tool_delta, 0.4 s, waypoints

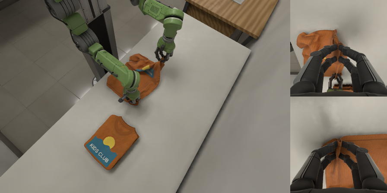R -21 796 294, 2 100 -1, -75 2 66, 1, tips 19 -6 147, 18 11 147, -18 5 147, -18 -12 146. L 156 658 510, 1 100 -1, 80 -2 -60, 0, tips 19 6 148, 18 -10 148, -18 -10 148, -18 6 148. Base. Camera 1622, 7 93 36, 100 -8 0

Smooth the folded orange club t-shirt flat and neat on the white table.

R499496450498500499499t500529482i500459473m500462472r500538476 L517504468502500500500t500471481i500542471m500541472r500458470 B500500500
